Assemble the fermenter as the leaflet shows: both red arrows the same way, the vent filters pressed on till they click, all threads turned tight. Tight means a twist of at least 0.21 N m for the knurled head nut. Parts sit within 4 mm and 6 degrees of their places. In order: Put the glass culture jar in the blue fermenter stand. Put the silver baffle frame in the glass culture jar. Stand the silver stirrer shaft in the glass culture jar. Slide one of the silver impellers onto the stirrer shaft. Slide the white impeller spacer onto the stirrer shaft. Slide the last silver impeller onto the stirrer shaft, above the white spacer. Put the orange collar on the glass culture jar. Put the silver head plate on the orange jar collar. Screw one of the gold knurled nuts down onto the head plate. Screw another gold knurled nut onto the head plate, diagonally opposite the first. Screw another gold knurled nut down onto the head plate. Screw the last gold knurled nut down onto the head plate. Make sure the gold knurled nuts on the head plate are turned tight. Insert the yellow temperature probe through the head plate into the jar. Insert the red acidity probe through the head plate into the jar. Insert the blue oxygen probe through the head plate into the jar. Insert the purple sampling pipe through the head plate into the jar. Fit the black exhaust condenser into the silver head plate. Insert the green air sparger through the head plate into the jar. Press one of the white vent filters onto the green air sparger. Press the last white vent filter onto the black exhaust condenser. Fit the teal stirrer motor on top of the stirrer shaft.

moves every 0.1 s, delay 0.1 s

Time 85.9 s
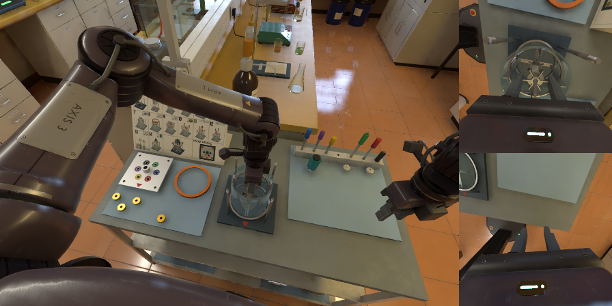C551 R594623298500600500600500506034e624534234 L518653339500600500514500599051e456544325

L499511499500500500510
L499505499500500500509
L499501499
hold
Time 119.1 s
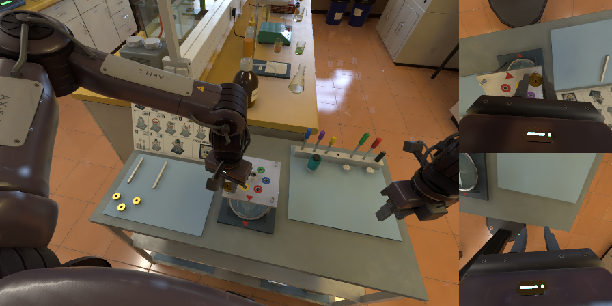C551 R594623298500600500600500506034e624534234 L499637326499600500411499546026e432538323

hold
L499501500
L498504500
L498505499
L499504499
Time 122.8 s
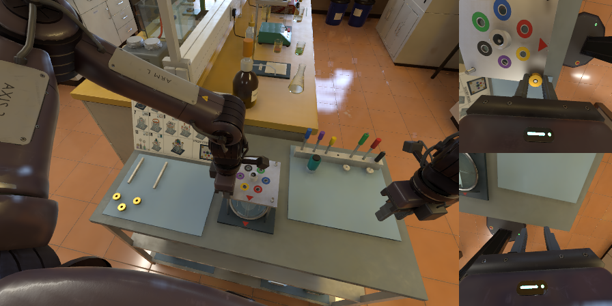C551 R594624298500600500600500506034e625534234 L499643327500600500472501404026e438531322

L499501499500558500500
L499501499500557500500
L499501499500553500500
L499501499500533500500
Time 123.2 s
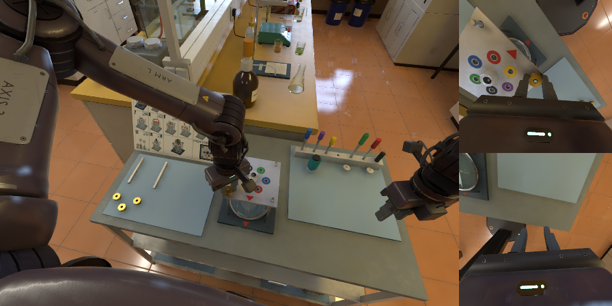C551 R594624298500600500600500506034e625534234 L499643327500600500413500451026e439529322

L499501499500512500500
hold
hold
L499499499
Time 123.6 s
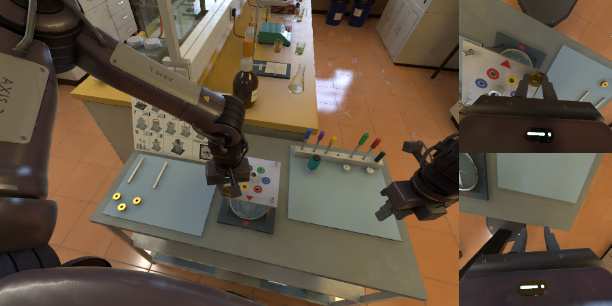C551 R594624298500600500600500506034e625534234 L499643327500600500401500490026e440527321

hold
hold
hold
L499500499500500500510
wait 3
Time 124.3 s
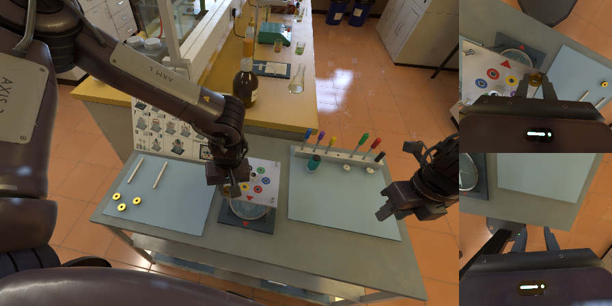C551 R594624298500600500600500506034e625534234 L499643327500600500401500490026e440527321

hold
hold
L499499499500498500500
L499500499500481500500
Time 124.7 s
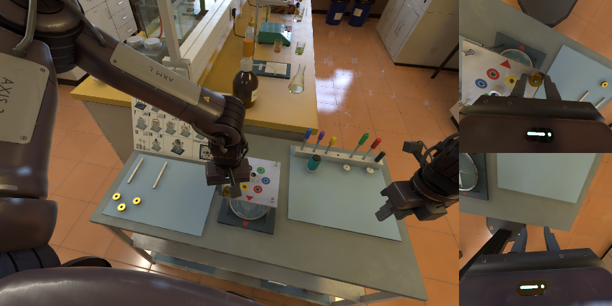C551 R594624298500600500600500506034e624534234 L499643327500600500401500490036e440527321

L498501499500458500500
L498501500501447500500
L499500500501445500500
L499499499500444500500
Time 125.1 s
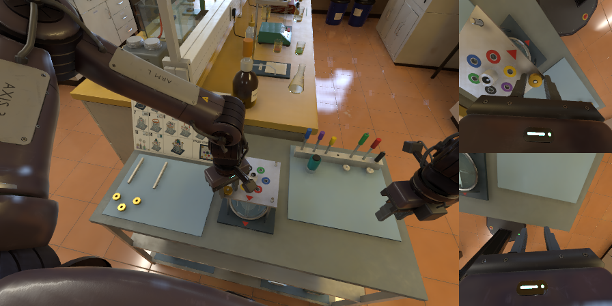C551 R594624298500600500600500506034e624534234 L499643327500600500419500441036e438531322

L499499499500444500500e496510502
L499500499500444500500
L499500499501445500500
L498500500501445500500
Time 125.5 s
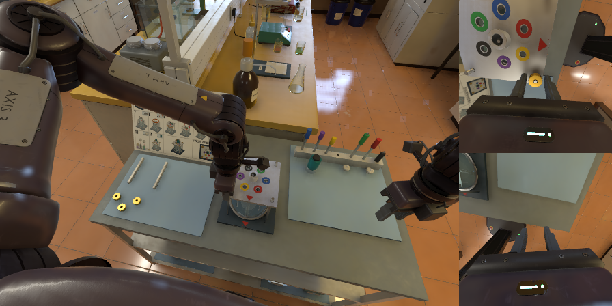C551 R594624298500600500600500506034e624534234 L499643326500600500492500400036e435536323

L499499500500445499500
L499499499500444499500e497510501
L499500498500444500500
L499500499500445500500
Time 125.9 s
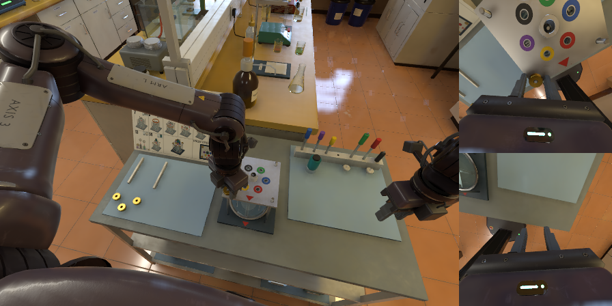C551 R594624298500600500600500506034e625534234 L499643327500600500570500429036e432542324

L499500499500445500500
L499499499500444500500e501509500
L499499499500444500500
L499499499500445500500e502500501
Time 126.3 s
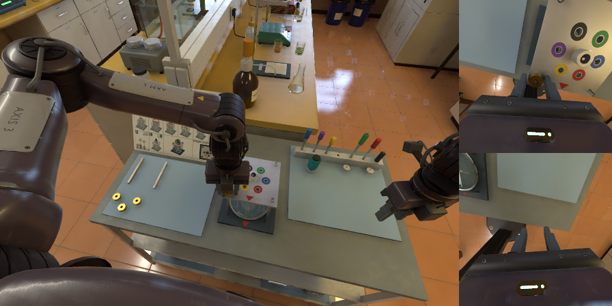C551 R594623298500600500600500506034e625534234 L499643327500600500600500507036e431546324

L499500499500445500500
L499500499500444500500e503503500
L498501499500446500464e502496500
L499498500500464500500
